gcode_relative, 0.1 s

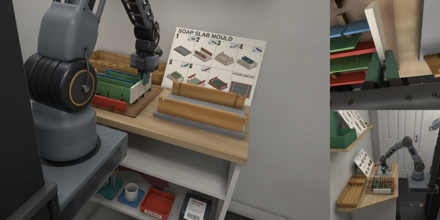R 471 -21 99, 0 0 -100, 0 -100 0, 8. Base. Camera -315 -343 415, 86 24 -46, 32 -94 11

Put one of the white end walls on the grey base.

G91 G1 X1.7 Y-5.1 Z21.7 A-0.6 B0.0 C0.0 S0.5
